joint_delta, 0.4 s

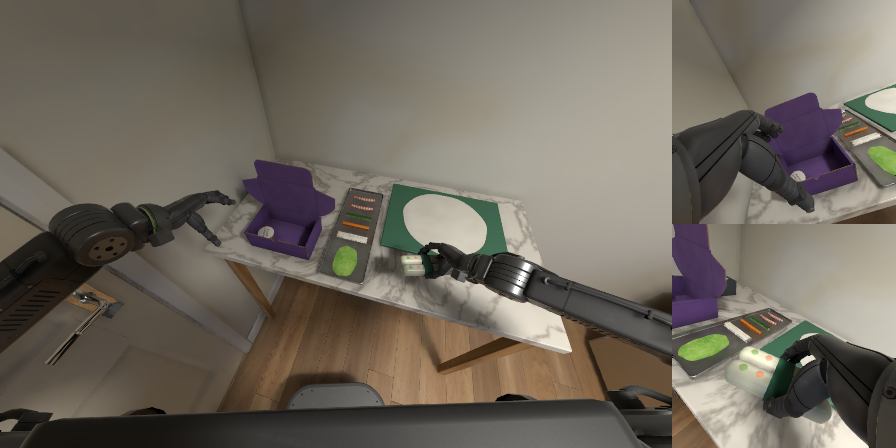R joints 1 79 -34 127 29 -31 77, 418 -252 125, 8 41 -91, 100 -5 7, 52, tips 12 10 104, 20 74 105, 5 75 105, -9 35 49, -18 34 44. L joints -3 69 3 133 62 -46 40, 457 237 279, 21 -42 -88, -95 14 -29, 81, tips 13 10 103, 18 -89 104, 3 -90 105, -11 -90 102, -24 -88 86. Torso joints 841. Base. Head -2 50. Camera 129 -3 657, 64 -2 -77, -3 -100 0

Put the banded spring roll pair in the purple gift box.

R633251446514397227504486t501518497i500492500m500490499r500501498l500500500 L499501502500501500500500t500500500i500500500m500500500 B500500500 E500500
